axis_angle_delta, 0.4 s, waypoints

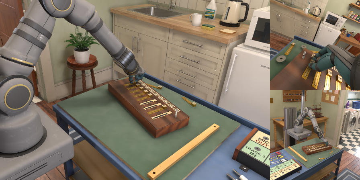R 581 62 68, 10 40 -91, 98 -20 2, 4, tips 14 29 104, 13 54 105, 6 37 56. Base. Camera -71 -576 540, 63 60 -49, 71 -70 5

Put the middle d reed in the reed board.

position: 0.1 0.1 0.0; rotation: -0.87 0.25 -0.43 2.3; gripper: 0.9; thumb: 0.0 -0.3 0.0; index: 0.0 0.3 0.0; middle: 0.0 0.0 -0.1
base: 0.0 0.0 0.0
